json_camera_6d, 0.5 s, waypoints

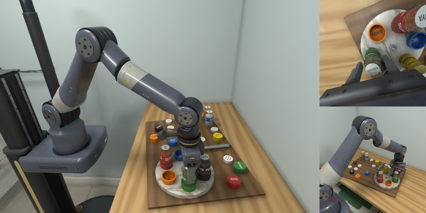R 97 217 600, 7 90 43, -4 -42 90, 59. Base. Camera 556, -6 -90 -43
{"arm": {"position": [0.097, 0.217, 0.600], "rotation": [-0.997, 0.076, -0.006, -0.038, -0.424, 0.905], "gripper": 0.059}, "base": [0.000, 0.000, 0.000]}

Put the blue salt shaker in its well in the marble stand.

{"arm": {"position": [0.101, 0.145, 0.589], "rotation": [-0.994, 0.104, -0.041, -0.081, -0.420, 0.904], "gripper": 0.059}, "base": [0.000, 0.000, 0.000]}
